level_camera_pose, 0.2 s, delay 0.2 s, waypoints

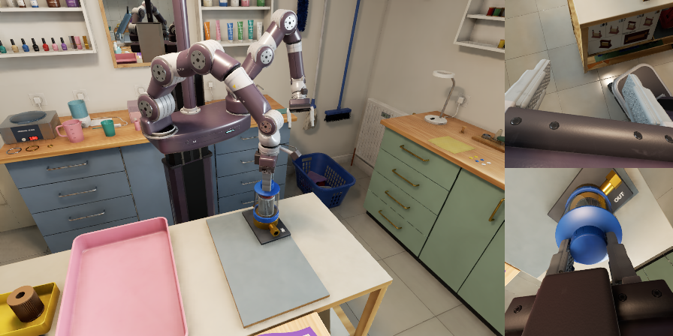R 62 567 798, 1 100 0, 21 0 98, 44. L 236 545 1237, 5 77 -64, -99 10 4, 94. Base. Camera 1654, 1 54 84, 100 -1 0
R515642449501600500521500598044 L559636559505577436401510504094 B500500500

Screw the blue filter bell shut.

R515642449500600500521500598034
